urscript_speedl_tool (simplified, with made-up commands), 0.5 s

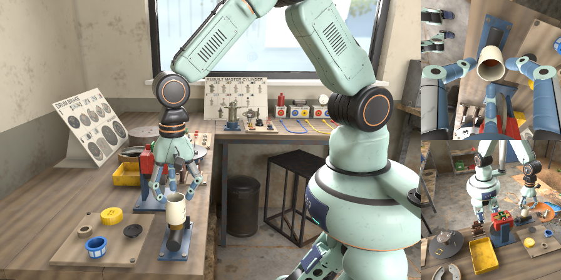R -86 346 621, 0 100 0, -96 0 26, 52, tips 0 -34 147, 29 17 146, -30 17 146. Base. Camera 486, 0 32 95, 100 0 0

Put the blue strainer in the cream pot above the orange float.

speedl(in_tool([0.023, 0.032, -0.039, 0.00, 0.00, 0.00]), a=5)
rq_move(142)
set_thumb([0.000, -0.010, 0.000])
set_index([0.007, 0.003, 0.000])
set_middle([-0.007, 0.003, 0.000])
set_base([0.000, 0.000, 0.000])
